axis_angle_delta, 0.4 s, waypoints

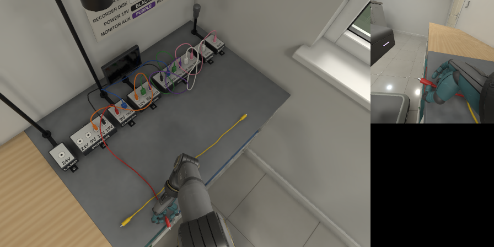R 343 -32 810, -49 20 -85, 38 93 0, 12, tips 14 22 91, 14 57 92, 5 37 63. Base. Camera 288 -8 1655, 29 -34 -90, -70 -71 5

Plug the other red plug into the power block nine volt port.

position: -0.2 0.1 -1.1; rotation: -0.86 -0.46 0.23 0.1; gripper: 1.2; thumb: 0.0 0.0 0.0; index: 0.0 0.0 0.0; middle: 0.0 0.0 0.0
base: 0.0 0.1 0.0
